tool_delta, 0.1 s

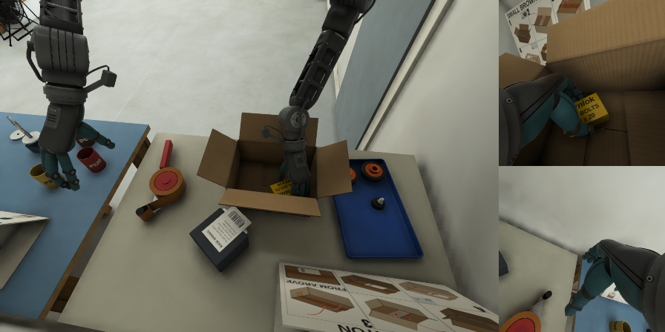R -362 399 303, 1 100 -1, -35 -1 -94, 96, tips 15 -12 123, 21 106 124, 4 106 125, -13 107 122. L 93 648 374, -19 98 -8, -36 0 93, 56, tips 15 -10 125, 21 -81 125, 4 -81 125, -13 -82 121. Base. Camera 1482, -3 81 58, 100 4 0

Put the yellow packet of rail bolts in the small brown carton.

R500500500 L503500488500500500539t500522498i500477499m500477500r500479500 B500500500
